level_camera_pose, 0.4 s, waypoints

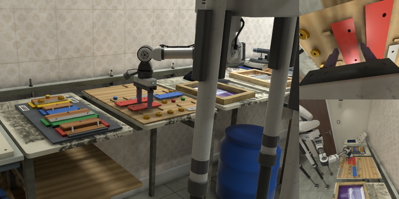R -11 447 1404, 0 100 1, -60 0 80, 68. Base. Camera 478, 1 29 96, 100 -3 0
R497612601500600501440500580068 B500500500

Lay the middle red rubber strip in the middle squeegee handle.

R497612601500600501440499580028
